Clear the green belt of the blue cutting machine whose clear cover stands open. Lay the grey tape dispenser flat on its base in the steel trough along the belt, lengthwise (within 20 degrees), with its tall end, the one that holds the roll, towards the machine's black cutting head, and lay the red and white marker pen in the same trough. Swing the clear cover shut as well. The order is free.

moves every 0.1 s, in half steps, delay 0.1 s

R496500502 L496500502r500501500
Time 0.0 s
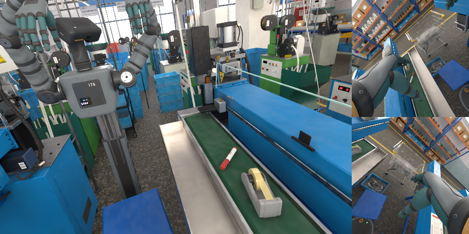C525 R407498401500600500520500402096t515488623i521606624m504606625r487607622l472604602e347486441 L464497443500600500480500598096t515512623i521394624m504394625r487393622l472396602e471497510

L500506500t500494501i500506501m500506500r500506500l500504502
L509516495500498500500t500489501i500511501m500512500r500512500l500509504
L524536489500494502500t500489501i500512501m500512500r500512500
L539560480500490504500t500487500i500512500m500512500r500512500
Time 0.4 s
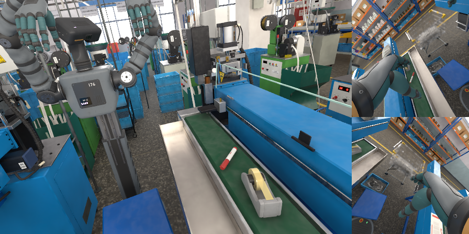C525 R407498401500600500520500402096t515488623i521606624m504606625r487607622l472604602e347486441 L467501441499600500478500597083t515502624i521405626m504404625r488404622l472403606e474499510

L550576472498488504500t500488500i500511500m500512500r500512500l501505503
L556588466498486504500t500488500i500511500m500512500r500512500l501509503
L558592467498484504500t500487500i500511500m500512500r500512500l501514503
R496498503 L558592467498486504500t500489500i500512500m500512500r500511500l500516501
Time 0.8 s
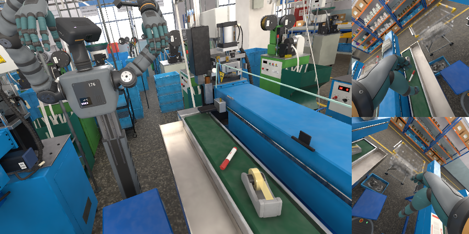C525 R408499401500600500520500402096t515488623i521606624m504606625r487607622l472604602e347486441 L480520434495600499467500594055t515488624i521418626m504418625r488418622l473413609e484511510

L561594465498486504500t500496500i500502500m500501500r500505500l500508500
L561594465498484504500t501482497i500509499m500505499r500504500l500506500
L561594465498484504500t500499500i500502500m500503500r500502500l500501500
L560594467498486504500t500498500i500503500m500502500l500502500
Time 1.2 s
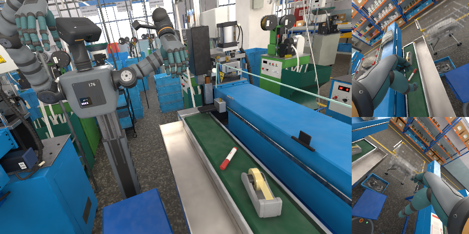C525 R408498401500600500520500402096t515488623i521606624m504606625r487607622l472604602e347486441 L496544424491600496456500590034t515476624i521427625m504426625r488425622l473423609e493526507

L560594467498486504500t501487497i500509498m500506499e525574479
L558592467498484504500t500502500i500499500m500501500e511544491
L560592467498484504500i500498500e504520497
R496500503 L562592467496484502500t499510502
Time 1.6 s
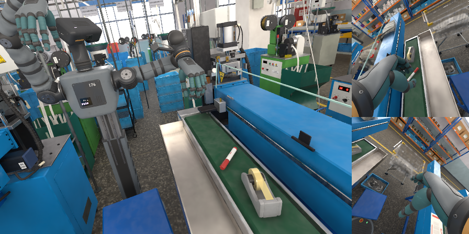C525 R408498401500600500520500402096t515488623i521606624m504606625r487607622l472604602e347486441 L507562417488599494447499585032t516475623i521429625m504428625r488426622l473424609e497537504

L562592467496484502500
L564594467496484503500
L564594467496484503500
L564594467496484503500
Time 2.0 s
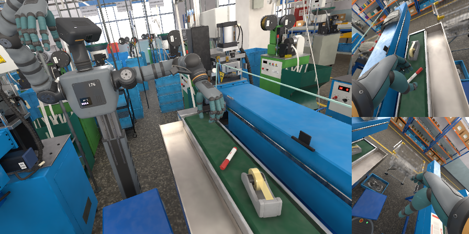C525 R408498401500600500520500402096t515488623i521606624m504606625r487607622l472604602e347486441 L521583409486599489438500579038t515480624i521427625m504427625r488426622l473424609e498545499

L560588469498484502500
L554580472498486502500
L543560481496488502500
L527540491
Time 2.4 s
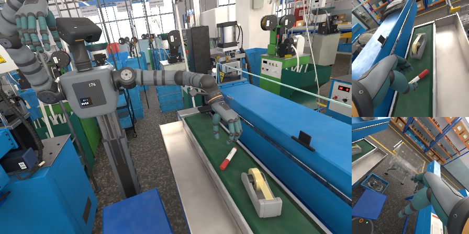C525 R408498401500600500520500402096t515488623i521606624m504606625r487607622l472604602e347486441 L533601402485598486431499572038t515480624i521427625m504427625r488426622l473424609e498558489

L514518498
L506504501500498500500
L500498502
hold
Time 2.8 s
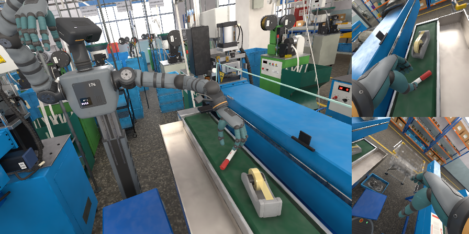C525 R408498401500600500520500402096t515488623i521606624m504606625r487607622l472604602e347486441 L535603401485598486430500571038t515480624i521427625m504427625r488426622l473424609e498561487

hold
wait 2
L495496505
hold
hold
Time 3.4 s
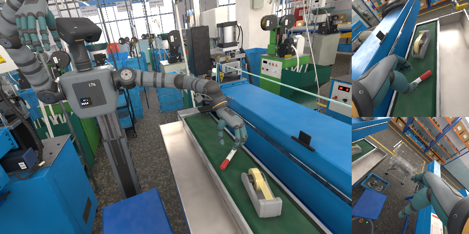C525 R408498401500600500520500402096t515488623i521606624m504606625r487607622l472604602e347486441 L535603401485598486430500571038t515480624i521427625m504427625r488426622l473424609e498560488

L496498503
hold
L498500502t500496500i500502500m500503500r500503500l500503500
L498514502i500501500m500501500r500504500l500504500
L496532500t501491499i500504500m500502500r500505500l500505500
L496550500t500497500m500503500
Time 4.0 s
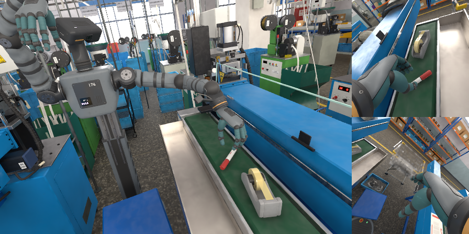C525 R408498401500600500520500402096t515488623i521606624m504606625r487607622l472604602e347486441 L535605401485598486430500571033t515476625i521428625m504429625r488429622l472427609e498561487

L496556500498500498500t500496499i500502500m500501500
L496548500t500490497i500505499m500504499
L498534502t500499500i500501500m500501500
L496516502t500494499i500504500m500502500
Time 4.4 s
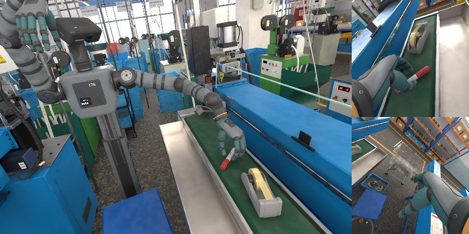C525 R408498401500600500520500402096t515488623i521606624m504606625r487607622l472604602e347486441 L535617401485598485430500571021t515468623i521432625m504432625r488431622l472429609e497565487

Lt501490497i500506498m500503499
Lt500505501i500500501m500500501
Lt499507502i500498501m500502501r500503500l500503500
Li500497501m500506501r500508500l500508500
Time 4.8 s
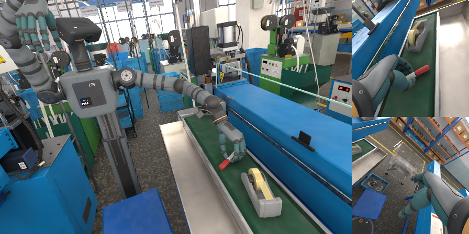C525 R408498401500600500520500402096t515488623i521606624m504606625r487607622l472604602e347486441 L535618401486598485430501571018t516466623i521434625m504433625r488431622l472429609e497565487

L498500504t500500501i500502500m500501500r500507500l500507500
Lt501489497i500507498m500502499r500505500l500505500
Lt502480494i500512497m500502498r500503500l500502500
Lt502480493i499511497m500504498l500502500
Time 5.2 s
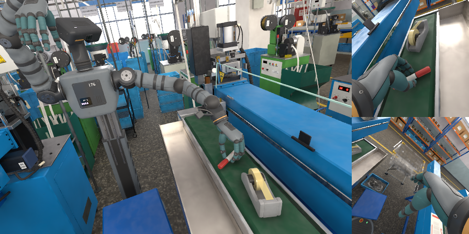C525 R408498401500600500520500402096t515488623i521606624m504606625r487607622l472604602e347486441 L535618401486598485430501571015t515467623i521437625m504436625r488439622l472437609e497565487

L498496502r500503499
L498482502t501486495i499510497m500504499r500504499
L496466502t500489497i500510497m500503499
L496456502t500493498i500508498m500502500r500503499
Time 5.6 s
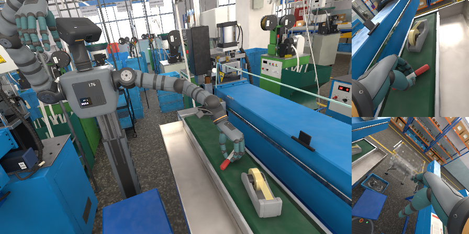C525 R408498401500600500520500402096t515488623i521606624m504606625r487607622l472604602e347486441 L535616401486598485430500571011t516463623i520437625m504438624r487440621l472439609e497564487

L496458503500500500500t500492498
L498474504t500491497
L498490502t500489497i500508498m500503500l500502500
hold
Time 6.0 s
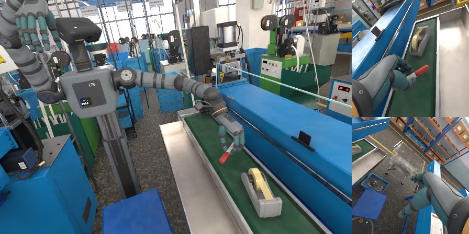C525 R407498401500600500520500402096t515488623i521606624m504606625r487607622l472604602e347486441 L535609401486598485430500571012t516465623i521438625m504438625r487441621l472439609e498562487

Lm500503499
Lt500488496i500509497l500501500
Lm500503499l500501500
L496498502
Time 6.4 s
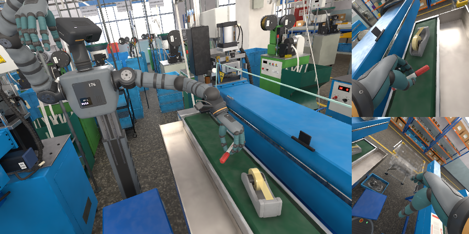C525 R408498401500600500520500402096t515488623i521606624m504606625r487607622l472604602e347486441 L535609401485598485430500571011t516465624i521438625m504439625r487441621l472441609e498562487

L494500501
hold
hold
hold
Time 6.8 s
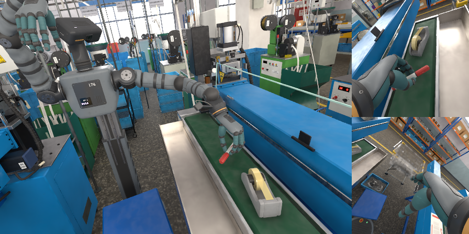C525 R408498401500600500520500402096t515488623i521606624m504606625r487607622l472604602e347486441 L534610400486598485430500571011t516465624i521439625m504439625r487441621l472441609e497562487

L487496492500494500500
L470496478500488500500
L447498457500482500500
L429498437500474500500
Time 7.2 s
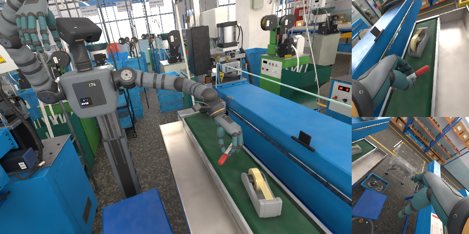C525 R408498402500600500520500402096t515488623i521606624m504606625r487607622l472604602e347486441 L531609397486598485425500567011t516465624i521439625m504439625r487441621l472441609e497565484

L414498423500466500500t499486495m501504498r501501500
L407498416500462500500t499484494i499510497e463536403
L409504419500462500500t499482494i499511497m500505498r501502500
L418512428500468500500t500482493m500505498r500503499
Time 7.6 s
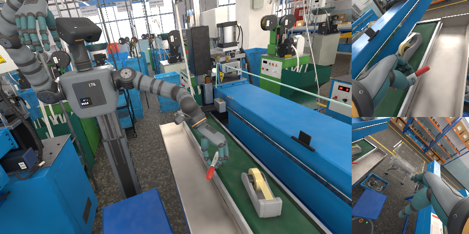C525 R407498401500600500520500402096t515488623i521606624m504606625r487607622l472604602e347486441 L512610379490598482411500546011t515464624i521439625m504439625r488440622l472441609e489573464

L439538450500476500500i500512496
L463564471498486500500
L483584490498494500500t500485495i500510497
L494586501t499488496i499508497m500504498
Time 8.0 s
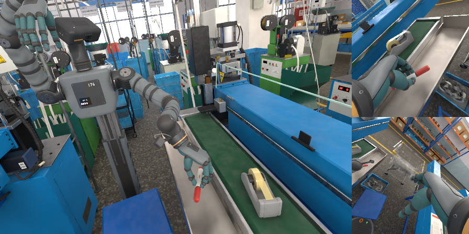C525 R407498401500600500520500402096t515488623i521606624m504606625r487607622l472604602e347486442 L501620369493598480405500531010t515464624i521439625m504439625r488440622l472441609e480579455

L498572504t500487495i499509497
L498552502t500485494i499510496
L498536502t500486495i500509497r500502500
L498526502t500490497i500506498m500502499r500501500
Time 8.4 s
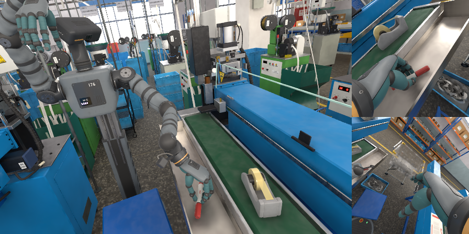C525 R408498401500600500520500402096t515488623i521606624m504606625r487607622l472604602e347486442 L501635369493598480405500531011t515465624i520439625m504439625r488441621l472441609e477584455

L498514504t500497500i500502500m500501500
L498504504t500501500i500499500m500499500r500500499l500499500
L498502504t500501500i500499500r500499499l500498500
Lt500502500i500498500m500498500r500498500l500497500
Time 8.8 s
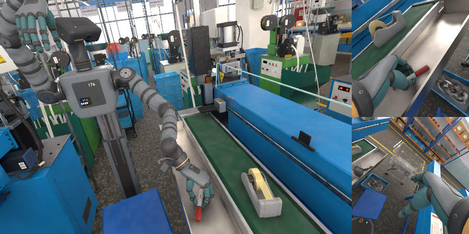C525 R407498402500600500520500402096t515488623i521606624m504606625r487607622l472604602e347486441 L501638369493598480405500531013t515466624i521438625m504438625r487440622l472441609e477584455

Lt500502500i500497500m500497500r500497500l500497500
Lt500505500i500495500m500495500r500494500l500494500
Lt500506500m500494501r500492500l500491500
Li500498500m500494501r500492500
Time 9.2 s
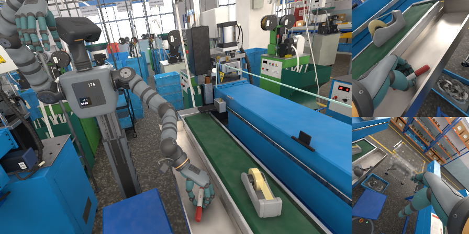C525 R407498401500600500520500402096t515488623i521606624m504606625r487607622l472604602e347486441 L501638369493598480405500531021t515470624i521434625m504435624r487437621l472436609e477584455

Lm500494501r500493501
hold
L498494502r500500501
L498482502
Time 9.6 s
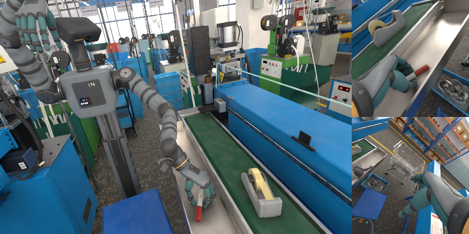C525 R407498401500600500520500402096t515488623i521606624m504606625r487607622l472604602e347486441 L501638369493598480405500531027t515474624i521433625m504430625r487430622l472430609e477584455

L498458502m500501500r500502500e512482497
L498424502m500503500r500502500e521472496
L498398502t500505500i500495500m500498500r500496500l501495500e521466494
L498382502t500511500i500489500m500492500r500490500l501490500
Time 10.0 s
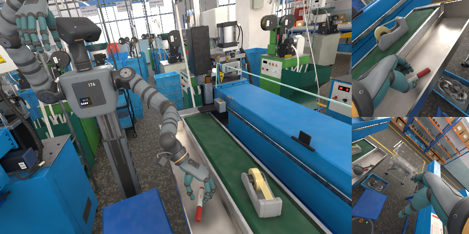C525 R408498401500600500520500402096t515488623i521606624m504606625r487607622l472604602e347486442 L501626369493598480405500531027t515474624i521433625m504431625r487431622l472430609e481579455

L504378500498498500500t500516500i500484500m500486500r500488500l500485500
L524390503492494501500t500518500i500482500m500483500r500486500l500483499
L548414504485490504500t500518500i500482500m500482500r500483500l500484497
L580448504475482507500t500513500r500485499
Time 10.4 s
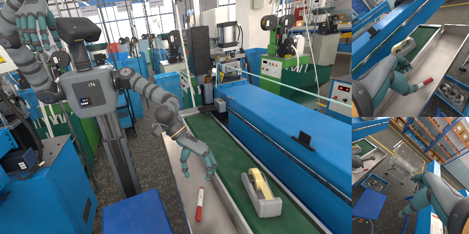C525 R407498401500600500520500402096t515488623i521606624m504606625r487607622l472604602e347486442 L505602369494597475404501528062t515491624i521414626m504415625r487417622l472411609e485571454

L604476502465476508500l500495498
L616490504461474505500
L616496504459474503500r500499500e510496515
L602498502464476502500
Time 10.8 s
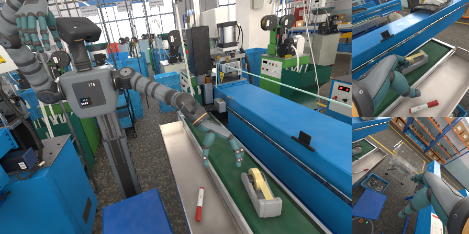C525 R408498402500600500520500402096t515488623i521606624m504606625r487607622l472604602e347486442 L528596368495587451401500511082t515502624i521405625m504405625r487404621l472404606e488570459

L582498504470480500500
L552500502480486500500
L528500501488492499500
L510498501
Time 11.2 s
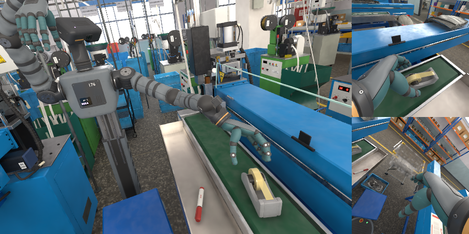C525 R408498401500600500520500402096t515488623i521606624m504606625r487607622l472604602e347486441 L545596367501576435400499498082t515502624i521405625m504405625r487404621l472404606e488569458

hold
hold
L496510503t500499500i500501500m500501500r500502500l500504502
L496526503i501500500m501500500r500505500
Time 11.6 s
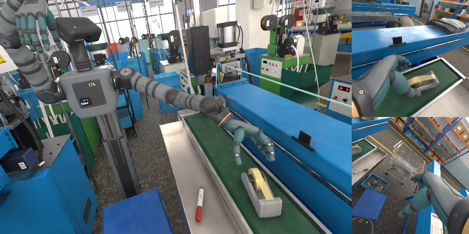C525 R408498401500600500520500402096t515488623i521606624m504606625r487607622l472604602e347486441 L546596367502575434400500497082t515502624i521405625m504405625r487404621l472404606e487570458

L498544504498500500500t500488501i500506501m500503500
L496556503t500498500i500502500m500502500r500502500l500501500
L495554505t500496500i500504500m500505500r500505500l500504501
L496542503t500498499m500505500r500505500
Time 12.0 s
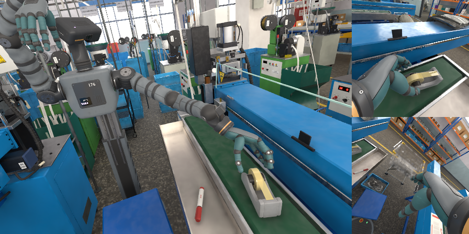C525 R408498401500600500520500402096t515488623i521606624m504606625r487607622l472604602e347486442 L546607367501574433400500497073t515496625i521409626m504407625r487409621l473409609e486574458

L496530503i500503500m500505500
L496522503500500498500t500497500i500504500m500504500
L498510504
L496502503t500490500i500503500m500502500
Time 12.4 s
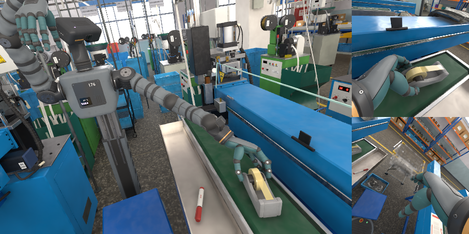C525 R408498401500600500520500402096t515488623i521606624m504606625r487607622l472604602e347486442 L546613367502574433400501497065t515493624i521412626m504413625r487413621l473415610e484575457

Lt500499500i500501500
Lt500494500i500503500m500502500r500505500l499501499
Lt501481498i500510499m500505499l499501499
Lt503465493i499518498m500510498l499501499
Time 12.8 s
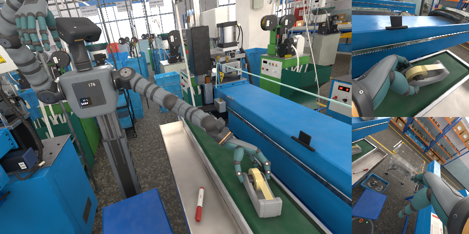C525 R407498401500600500520500402096t515488623i521606624m504606625r487607622l472604602e347486442 L546614367502574433400501497060t515489624i521415626m504415625r487416621l473417611e484575457

Lt504458488i499520497m500511498l499498498
Lr500507499
L500494504t504458486i500525495m500515497l500504498
L500492504
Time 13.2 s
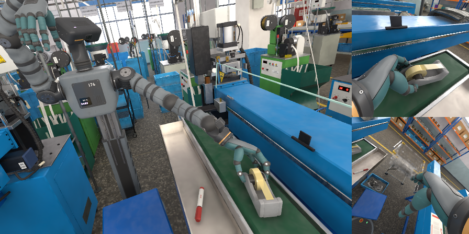C525 R407498401500600500520500402096t515488623i521606624m504606625r487607622l472604602e347486442 L546614367502574433400501498052t515484624i521418625m504417625r487417621l472418610e484575457

hold
Lt504458485
L496492503
Lt504459486
